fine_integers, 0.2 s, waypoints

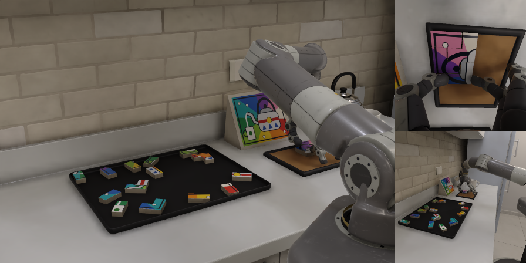R 433 -576 26, -3 1 -100, -91 42 3, 45, tips 0 -36 158, 30 109 169, 0 32 161, -30 109 169. Base. Camera -93 733 562, 55 -76 -33, -81 -58 -1
43272,-57561,2629,16801,-26257,-396,4522,0,-3622,15849,3034,10854,16908,0,3230,16084,-3034,10856,16907,0,0,0

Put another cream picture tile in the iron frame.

43267,-57564,2652,16799,-26257,-397,5032,0,-3780,16142,3034,11036,16820,0,3587,16183,-3034,11037,16818,0,0,-6
